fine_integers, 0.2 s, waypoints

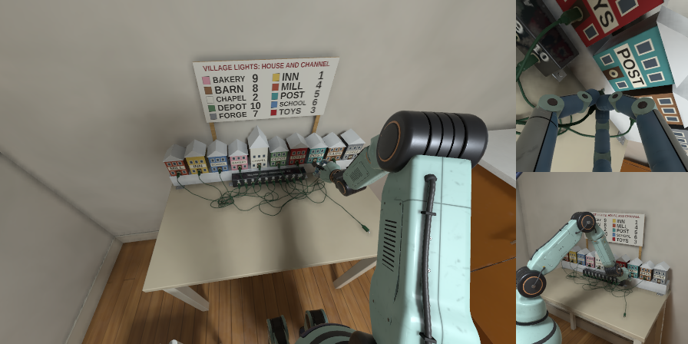R 619 -195 911, 86 -4 -50, 21 -88 43, 1, tips 0 -12 145, 1 0 139, -11 7 146. Base. Camera 54 198 1503, 69 -10 -71, -14 -99 0
61950,-19543,91081,24376,5884,13836,84,0,-1195,14499,51,35,13949,-1068,686,14575,0,0,0

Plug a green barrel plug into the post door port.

63124,-19740,90558,24243,6084,13924,944,0,706,13345,-1079,-656,13012,988,-1309,12775,23,0,1
